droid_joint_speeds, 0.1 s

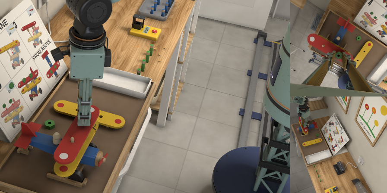R joints -45 51 82 0 47 23, 669 641 191, 0 0 -100, 37 -93 0, 29. Torso joints 210. Camera 352 1591 1076, 13 -77 -63, -96 -25 12

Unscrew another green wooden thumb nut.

[-0.01, 0.01, -0.02, -0.02, 0.03, -1.53, 0.87, 0.000]
